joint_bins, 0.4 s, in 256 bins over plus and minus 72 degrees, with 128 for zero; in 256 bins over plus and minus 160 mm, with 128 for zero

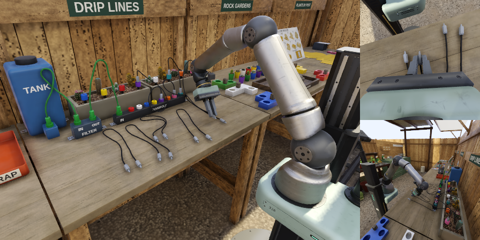R joints 94 35 -5 91 6 93 2, -2 -420 45, 15 61 -77, 97 -23 1, 12. Torso joints 382. Camera 695 148 495, -58 -66 -48, -75 66 2

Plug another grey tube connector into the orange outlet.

123 116 128 129 128 99 128 0 127
